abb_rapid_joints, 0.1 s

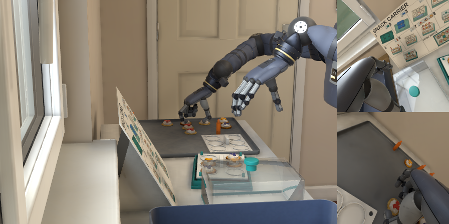R joints 72 70 -87 117 45 -60 64, 522 -312 837, 0 0 -100, 100 -9 0, 35, tips 16 13 111, 15 82 113, 6 44 74, -10 40 66, -22 39 59. L joints 94 69 -72 111 74 -82 42, 534 320 1052, 0 0 -100, -100 0 0, 96, tips 15 12 123, 21 -106 124, 4 -106 125, -13 -107 122, -28 -104 102. Torso joints 626. Base. Camera 1061 1617 1411, -21 -94 -26, -98 22 0
T_ROB_R: MoveAbsJ [72.2,70.0,-87.1,116.6,44.7,-60.3,64.1], vmax, fine, tool0;
T_ROB_R: g_MoveTo 35.2;
T_ROB_R: Set_thumb [15.6,12.7,111.4];
T_ROB_R: Set_index [15.3,81.9,112.6];
T_ROB_R: Set_middle [6.3,43.8,73.8];
T_ROB_R: Set_ring [-10.1,40.2,65.7];
T_ROB_R: Set_little [-21.5,39.2,59.5];
T_ROB_L: MoveAbsJ [93.9,68.6,-72.5,111.2,74.3,-81.7,41.9], vmax, fine, tool0;
T_ROB_L: g_MoveTo 96.0;
T_ROB_L: Set_thumb [15.1,12.0,123.1];
T_ROB_L: Set_index [21.1,-105.7,124.2];
T_ROB_L: Set_middle [4.0,-106.2,125.3];
T_ROB_L: Set_ring [-12.5,-106.9,121.6];
T_ROB_L: Set_little [-28.1,-104.4,102.2];
Set_torso [626.3];
Set_base [0.0,0.0,0.0];

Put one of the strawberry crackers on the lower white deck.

T_ROB_R: MoveAbsJ [71.4,73.6,-86.6,113.7,47.3,-55.7,58.8], vmax, fine, tool0;
T_ROB_R: g_MoveTo 34.8;
T_ROB_R: Set_thumb [15.6,12.6,111.4];
T_ROB_R: Set_index [15.4,81.9,112.7];
T_ROB_R: Set_middle [6.3,43.8,73.1];
T_ROB_R: Set_ring [-10.1,40.1,65.7];
T_ROB_R: Set_little [-21.0,39.2,59.3];
T_ROB_L: MoveAbsJ [93.9,68.6,-72.5,111.1,74.3,-81.7,41.8], vmax, fine, tool0;
Set_base [0.1,0.0,0.0];
